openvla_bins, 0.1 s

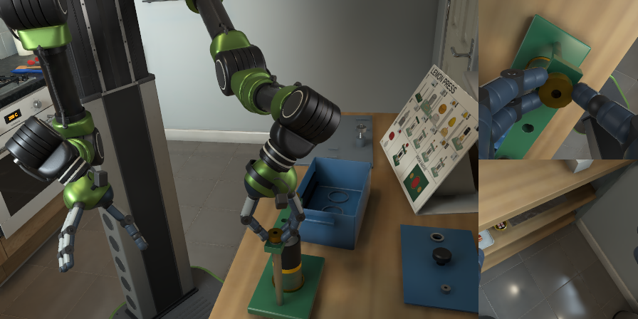R -239 165 792, 36 90 -25, -71 9 -70, 126, tips 0 -75 146, 12 74 147, -12 74 147. L 65 134 811, 9 88 46, -99 12 -3, 21, tips 0 19 144, 12 -17 146, -12 -20 146. Base. Camera 707, -9 -88 -47

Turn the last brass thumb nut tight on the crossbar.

128 128 128 128 128 128 255 128 128 128 128 128 128 128 128 128 128 128 128 125 93 109 46 128 128 128 128 128 128 128 128 128 128 128 128
